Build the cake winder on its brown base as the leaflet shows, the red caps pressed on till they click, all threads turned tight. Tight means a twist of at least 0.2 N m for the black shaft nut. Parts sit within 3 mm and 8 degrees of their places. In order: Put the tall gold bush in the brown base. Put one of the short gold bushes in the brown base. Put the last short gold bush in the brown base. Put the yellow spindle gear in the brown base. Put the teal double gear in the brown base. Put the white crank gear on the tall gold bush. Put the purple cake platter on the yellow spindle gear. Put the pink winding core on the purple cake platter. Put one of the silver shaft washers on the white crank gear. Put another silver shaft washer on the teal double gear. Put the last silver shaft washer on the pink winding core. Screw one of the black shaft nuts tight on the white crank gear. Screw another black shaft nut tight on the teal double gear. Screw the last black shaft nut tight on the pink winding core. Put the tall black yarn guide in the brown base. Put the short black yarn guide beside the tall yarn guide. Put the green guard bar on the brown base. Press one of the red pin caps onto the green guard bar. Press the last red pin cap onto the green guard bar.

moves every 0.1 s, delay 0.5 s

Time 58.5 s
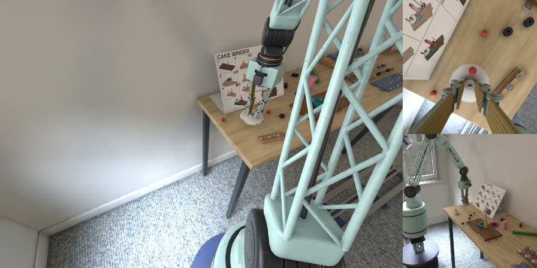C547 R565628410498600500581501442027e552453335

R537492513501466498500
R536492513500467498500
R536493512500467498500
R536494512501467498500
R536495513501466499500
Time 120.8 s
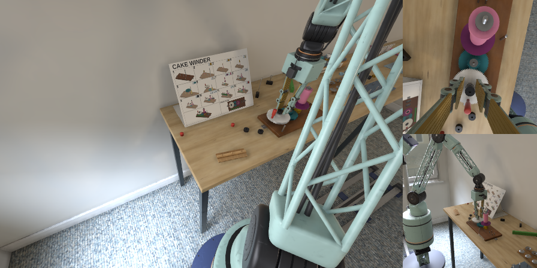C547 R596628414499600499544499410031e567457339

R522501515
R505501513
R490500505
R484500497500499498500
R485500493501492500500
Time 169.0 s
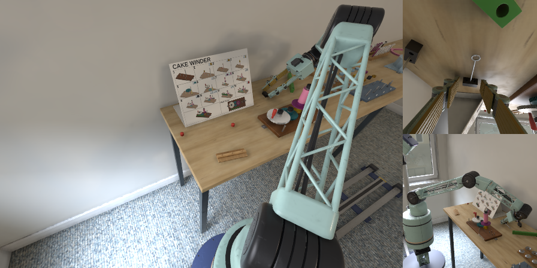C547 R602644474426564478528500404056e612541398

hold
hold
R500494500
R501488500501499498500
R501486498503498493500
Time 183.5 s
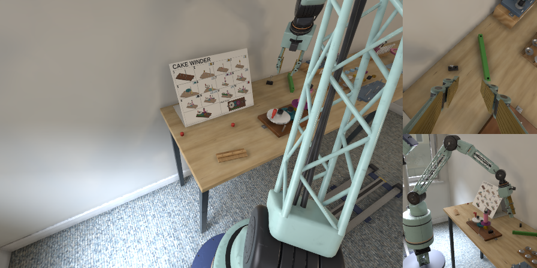C547 R619615485517593531589498454060e572473363

hold
hold
hold
hold
R500516500501501500500
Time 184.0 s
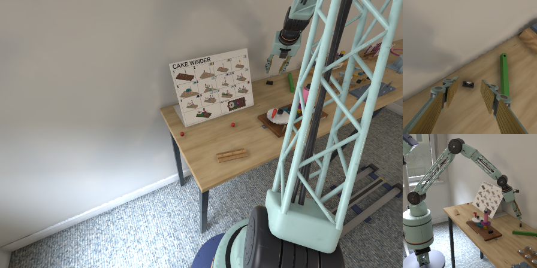C547 R611624501513588545597499474060e572480371

R499532500501502500500
R499541500
R500536499500501500500
R500526499
R500516500
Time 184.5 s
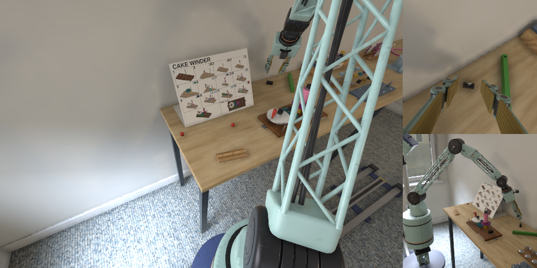C547 R611624501513588546597500474060e572480371

R500506500
hold
hold
R500499500500500500468
hold
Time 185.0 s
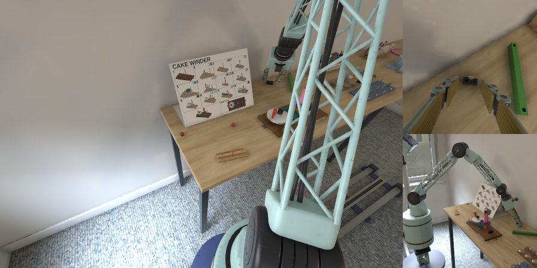C547 R611642501514588546596500472060e574487378

hold
hold
hold
hold
hold
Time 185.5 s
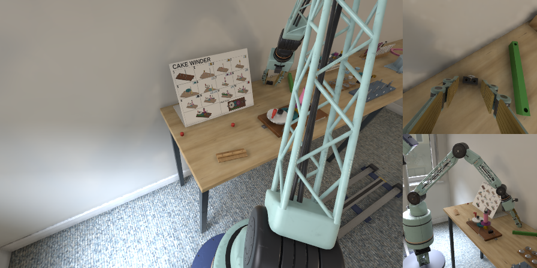C547 R611643501514588546596500472059e574488379

hold
R500494500
R500488499500499500500
R503482495500495500500
R507481492500491500500
R508480489500488501500
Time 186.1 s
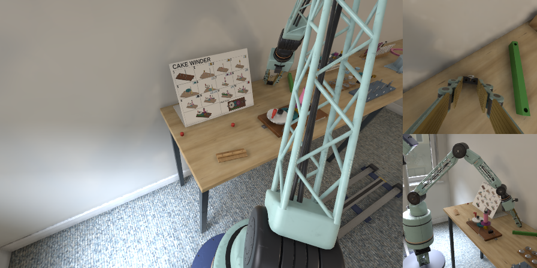C547 R611643501514588546596500472038e574488379

R508482488499487501500
R510485487499485501500
R511487487500484501500
R511486487500484501500
R512485485500482501500
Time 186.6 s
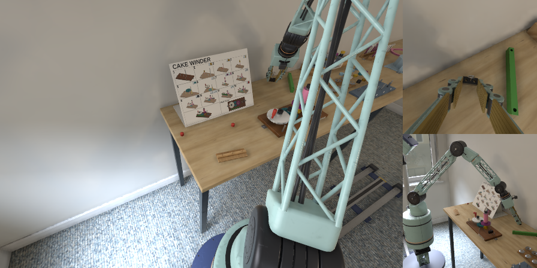C547 R613635498510587547598499481038e575484375

R515484481500478500500
R517482477500474501500
R519482474499470501500
R522483472499468501500
R523483471499467501500
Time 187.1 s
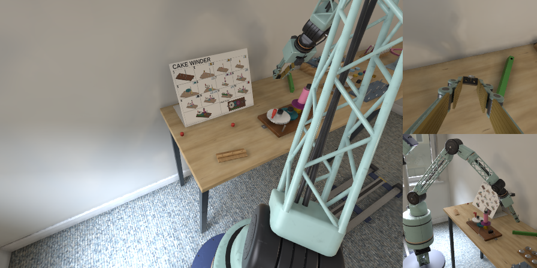C547 R619626490494588548599499513038e585479365

R523485470499467501500
R523487470499467501500
R523488470499467501500
R523490470498467501500
R523490470498467500500
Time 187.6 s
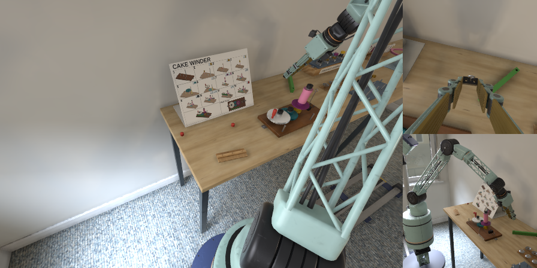C547 R628616478473588540582499558038e596479359

R523492470498467500500
R523495470498466500500
R523499471498466500500
R522501471497467500500
R521506473497471500500
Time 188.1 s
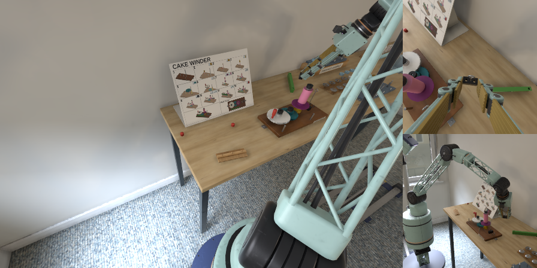C547 R640609462455588518534498594038e610488360

R518513477497475499500
R511521486498484499500
R504529494
R501540498
R501546500
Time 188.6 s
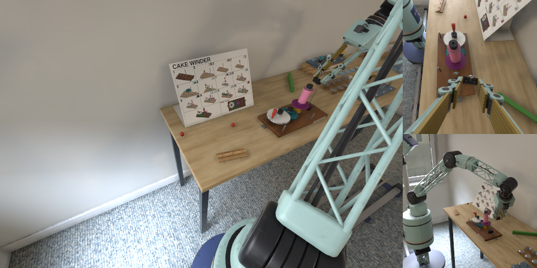C547 R652606447453588489474498597038e619500366

R501541500500499499500
R500528500
R500513500
hold
hold
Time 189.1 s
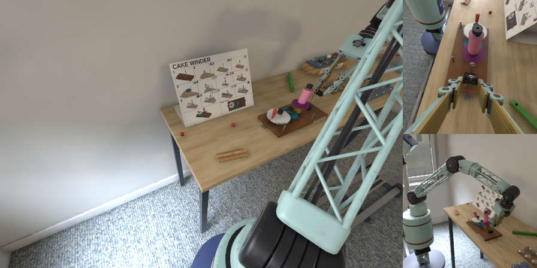C547 R655621441456587479457500590038e623508371

hold
hold
R500501500
R500505500
R500509500
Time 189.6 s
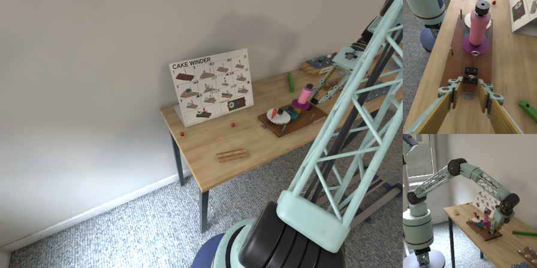C547 R656632441457588479456500590038e624513374

R500510500
R500509500
R500509500
R500509500
R500506500
hold
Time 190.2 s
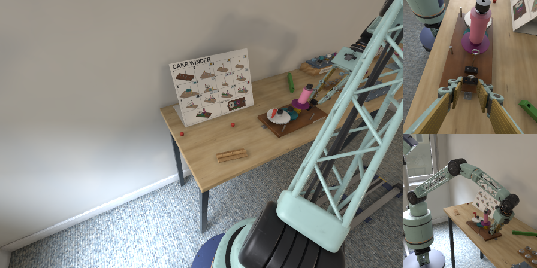C547 R655634441457588479456500590038e625514374

hold
R500500500500500500511
hold
hold
hold
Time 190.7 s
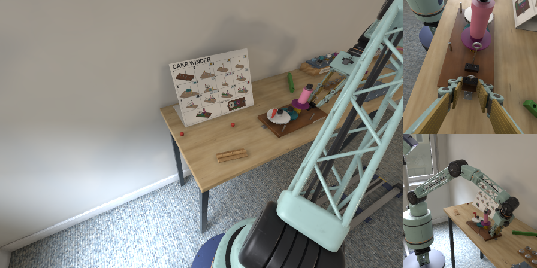C547 R655638441457588479456500590038e625515375

R500499500
R500494500
R500487500500501500500
R500474502500502500500
R499463505501505499500
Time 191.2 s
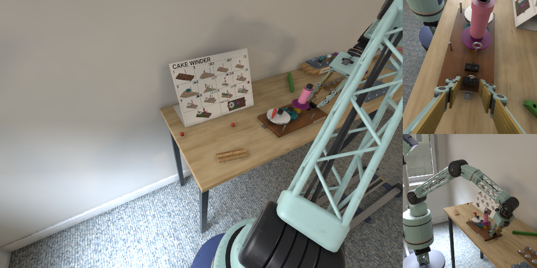C547 R656638441457588479456500590049e625515375

R498461512501512497500
R497467519501519496488
R497480527501525495500
R496489530502530494500
R496498532501532494500
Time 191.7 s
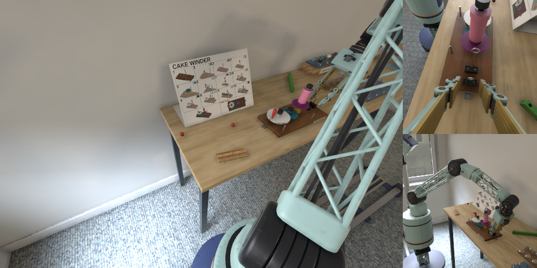C547 R655632442457588479457500590050e624513373

R496503531501532493500
R496508532500532493500
R496508531499532492500
R496511532498532492500
R495511532498532493500
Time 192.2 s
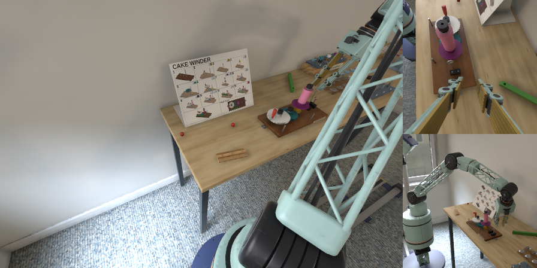C547 R654618453460592496494501600038e619501368

R496511531498532493500
R496512530497531494500
R496512530496530494500
R497513530495530495500
R496512530494530496500
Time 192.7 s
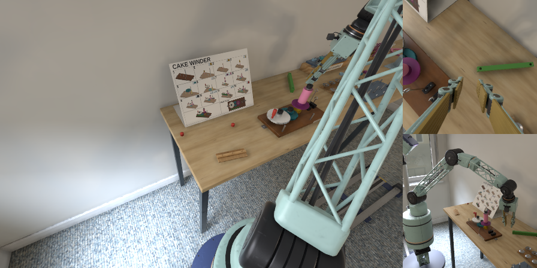C547 R652621470475596512551502586038e611496369

R496511530494530497500
R495511530494530497500
R496510530494531498500
R496507528495528499500
R497506524496524500500
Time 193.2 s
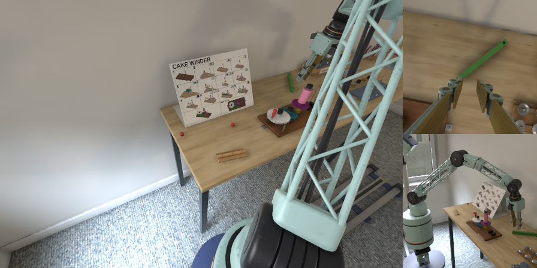C547 R650627486492599513590501544038e603502379

R498503515497515500500
hold
hold
R500500500501500500500
hold
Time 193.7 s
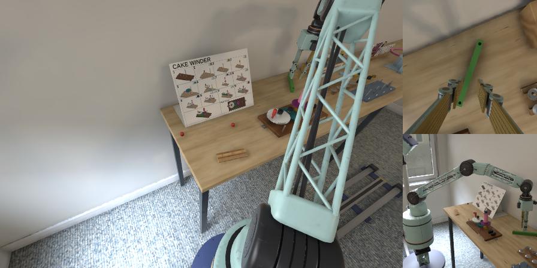C547 R648632502500600502599501489037e599522395

hold
R500506500
R500516500
R500522501
R500519500
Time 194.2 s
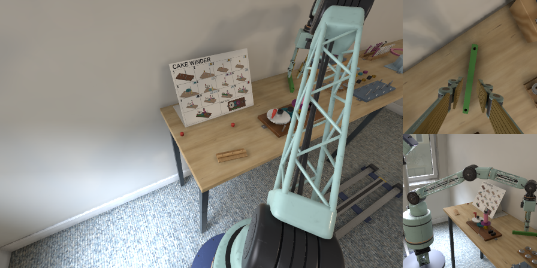C547 R647632506500600499597500475038e600530400

R500513500
R500510500
R500506500
hold
hold
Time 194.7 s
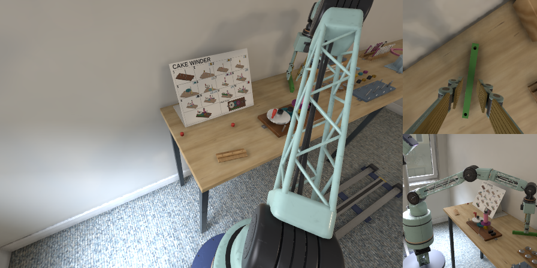C547 R647638506500600499597500475038e600532400

R500500500500500500470
hold
hold
hold
hold
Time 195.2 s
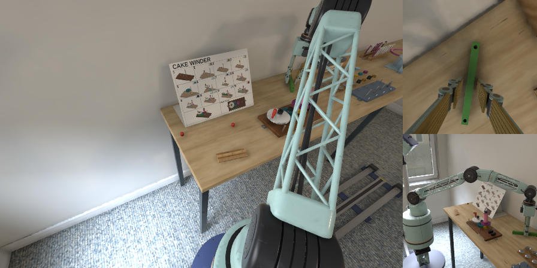C547 R647643506500600500597500475037e600533401

hold
hold
hold
R500494500
R500487499
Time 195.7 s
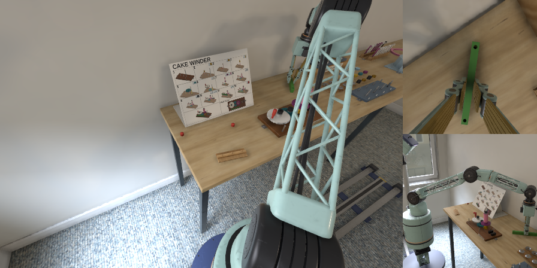C547 R647643506500600500597500475017e600533401

R499473496500501500500
R497463490500502500500
R494456480500505500500
R491457471500507500500
R489459464499508500500
R489462461499509501500
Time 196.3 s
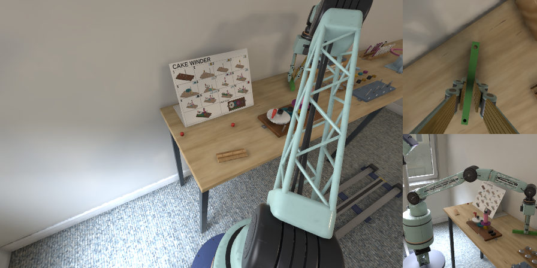C547 R647637505500600500597500475017e599530399

R489466459498510501500
R489468457498510501500
R488470456498510501500
R487471455498511501500
R486473454498511501500
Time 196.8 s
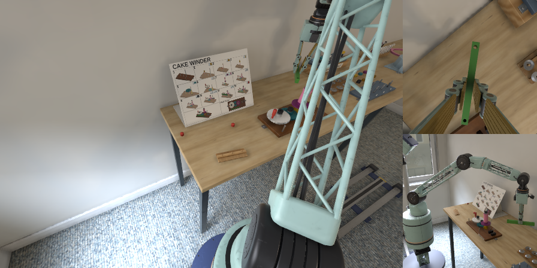C547 R643617492501600502593500464017e595508388

R486475453497511501500
R486478452497511501500
R487480452497511501500
R486482450498512501500
R486485450498512501500
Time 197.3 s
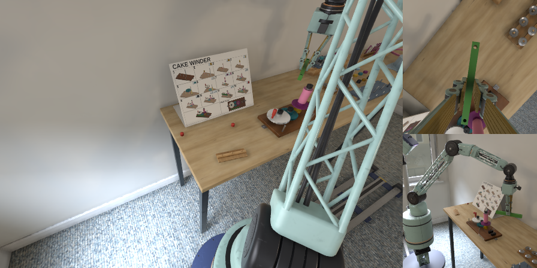C547 R636601468501600502584501446017e588482367

R486489449498512501500
R486493449497512502500
R485500449497513502500
R485507450498512501500
R487519454498511500500
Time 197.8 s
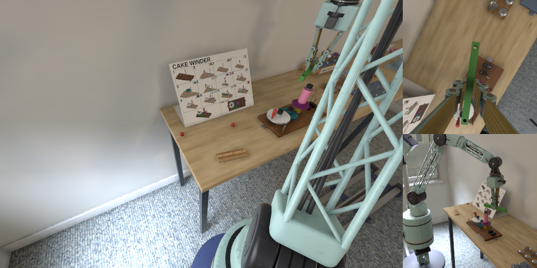C547 R628590442501600502571501429017e579463345

R489529459498510501500
R492540470498507501500
R495547480498505501500
R497552490
R499551496
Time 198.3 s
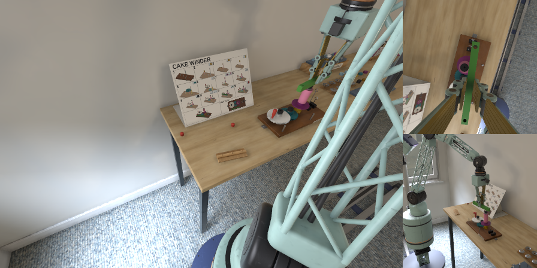C547 R619592412501600502551501414017e569449320

R500542499
R500531500
R500515500
R500504500
hold
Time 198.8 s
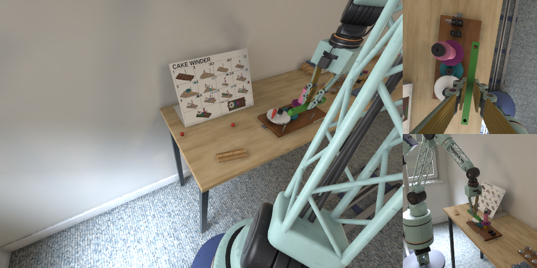C547 R617617402499600500544500410017e574453327

hold
R500503500
R500508500
R500510500
R500508500
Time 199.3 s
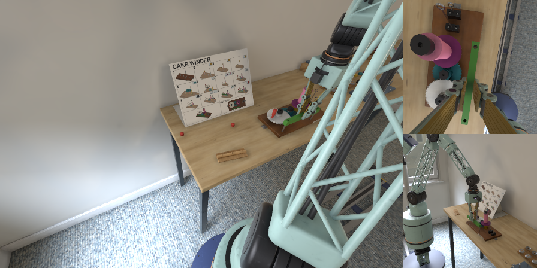C547 R617626402500600500544500410017e577455331

R500504500
hold
hold
hold
R500511500
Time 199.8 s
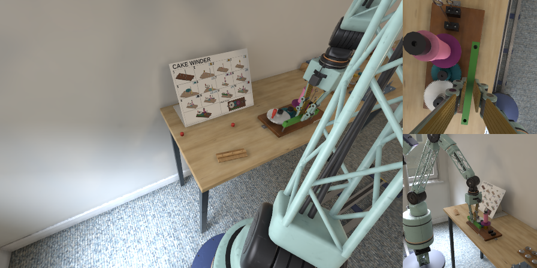C547 R617630402500600500544500410017e578457334

R500522500
R500522500
R500513500500500499510
R500505500500500499509
hold
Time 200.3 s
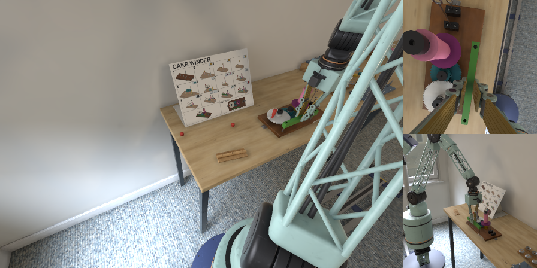C547 R617631402500600500544500410017e579458335

hold
hold
hold
R500494500
R499486500
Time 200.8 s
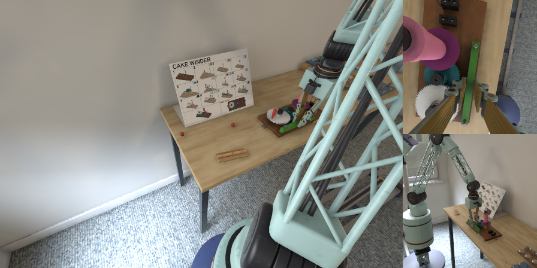C547 R617638402500600500544500410025e581460339

R496473500500499500500
R491463501500498500500
R479460501500494500500
R468463501500491501512
R459472502499488501500
R453480502499486501500
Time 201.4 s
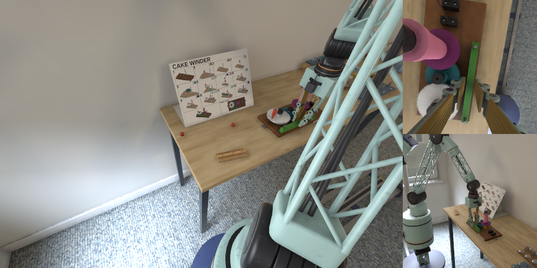C547 R616635402500600500544500410026e580459337

R449490503499485501500
R448495502500485501500
R448501503500485502500
R447504502499485502500
R448509503500485502500
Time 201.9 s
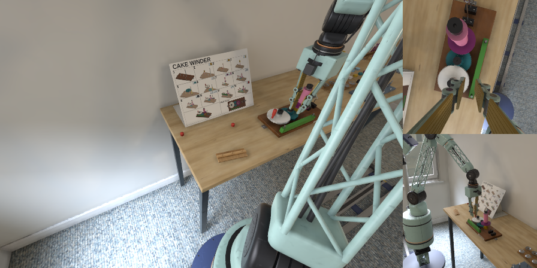C547 R604616403501600500555500417032e567450325

R448513503500485502500
R450517501500485503500
R450521502500486503500
R453525502500487503500
R457528502500488502500
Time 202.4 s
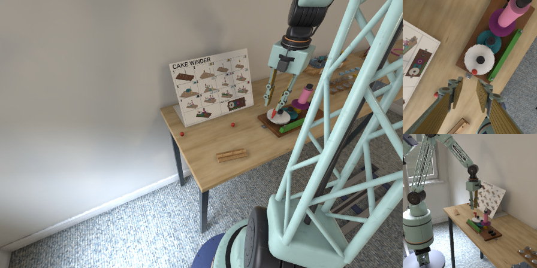C547 R576614404502600500576498435038e553447322

R467527501500490502500
R477523501500493503500
R489514500
R496506500
hold
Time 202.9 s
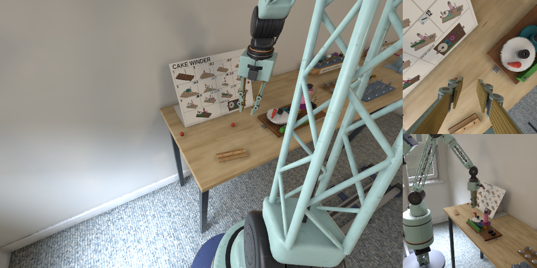C547 R549623406502600500590498457038e543449328

hold
hold
hold
R500511500
R500521500
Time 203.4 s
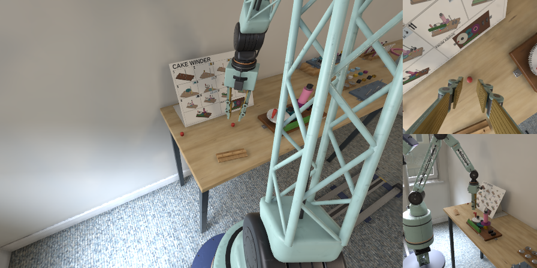C547 R539632406501600500594499467038e538453336

R500525500
R500521499
R500515499
R500510500
R500504500
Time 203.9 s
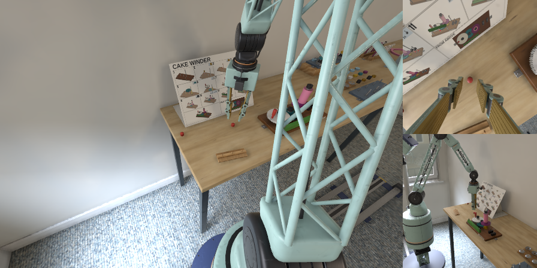C547 R539635406500600500594500467038e539455340

hold
hold
R500500500500500500470
hold
hold
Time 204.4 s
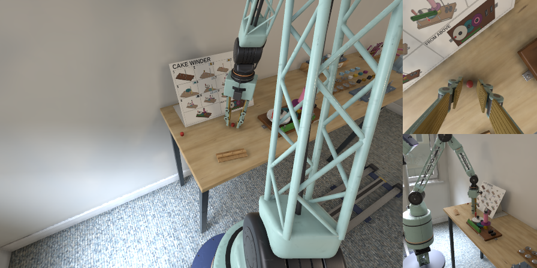C547 R539644406500600500594500467038e539458346

hold
hold
hold
hold
hold
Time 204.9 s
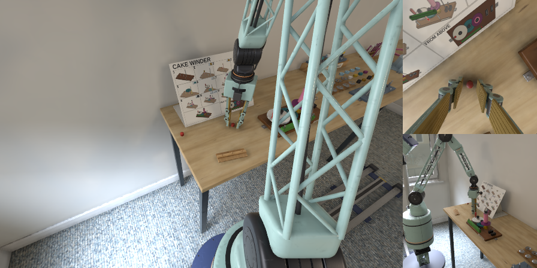C547 R539644406500600500594500467025e539458346

R500494500
R502487499500499500500
R510480497500496500500
R520476496500492500500
R530473492500488500500
R538472490500485499500
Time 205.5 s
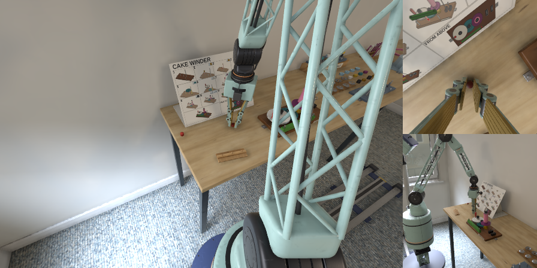C547 R539644406500600500594500467016e539458346

R542475489499484499500
R543478489499484498500
R544482490499483498500
R544486489499482498500
R545492489499483498500
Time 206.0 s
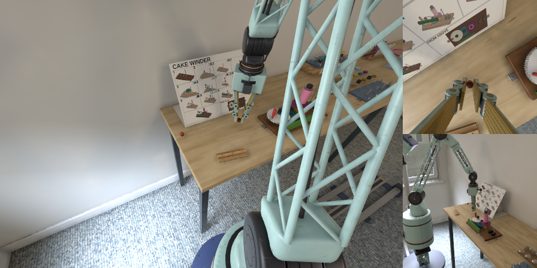C547 R547633404499600501598501478016e543452335

R545497488499483497500
R544505489499483497500
R542512489499483497500
R535517491499486497500
R525516494500491498500
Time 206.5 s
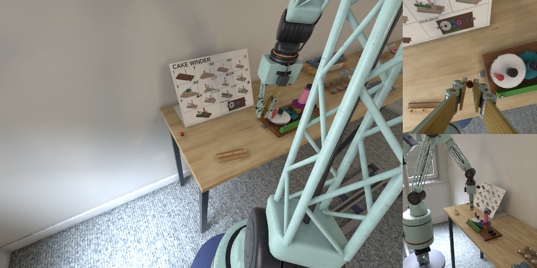C547 R570622398498600501599502510016e553448323

R513510497500495498500
R504504499
hold
hold
R499504500
